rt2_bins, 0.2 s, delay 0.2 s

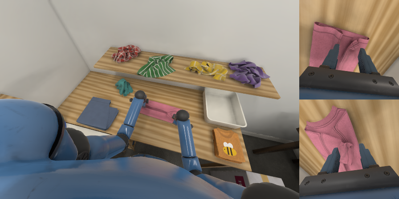R 473 -113 843, 29 -2 -96, -92 27 -28, 50. L 571 182 836, 32 -1 -95, 94 9 32, 49. Base. Camera 100 18 1610, 56 14 -82, 24 -97 0

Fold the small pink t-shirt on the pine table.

0 128 127 134 130 133 121 118 125 127 134 126 131 134 121 128 128 128
